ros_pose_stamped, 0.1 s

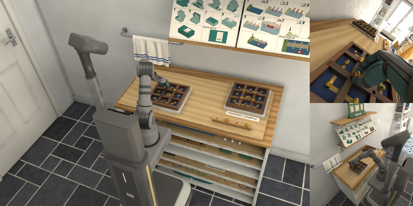R 490 79 81, 27 -5 -96, -1 -100 5, 15, tips 13 24 105, 18 51 105, 3 51 105. Base. Camera -837 -626 1341, 63 38 -68, 43 -90 -11
pose: {position: {x: 0.4896, y: 0.0793, z: 0.0807}, orientation: {x: 0.991, y: 0.000, z: 0.134, w: 0.023}}
gripper: {position: 0.0146}
thumb: {thumb_x: 0.0127, thumb_y: 0.0235, thumb_z: 0.1047}
index: {index_x: 0.0181, index_y: 0.0505, index_z: 0.1053}
middle: {middle_x: 0.0033, middle_y: 0.0509, middle_z: 0.1054}
base: {forward: 0.0000, left: 0.0000, turn_left: 0.000}

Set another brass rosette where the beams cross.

pose: {position: {x: 0.4940, y: 0.0793, z: 0.0786}, orientation: {x: 0.998, y: 0.002, z: 0.064, w: 0.025}}
gripper: {position: 0.0000}
thumb: {thumb_x: 0.0127, thumb_y: 0.0286, thumb_z: 0.1036}
index: {index_x: 0.0179, index_y: 0.0482, index_z: 0.1046}
middle: {middle_x: 0.0037, middle_y: 0.0482, middle_z: 0.1041}
base: {forward: 0.0000, left: -0.0001, turn_left: 0.000}
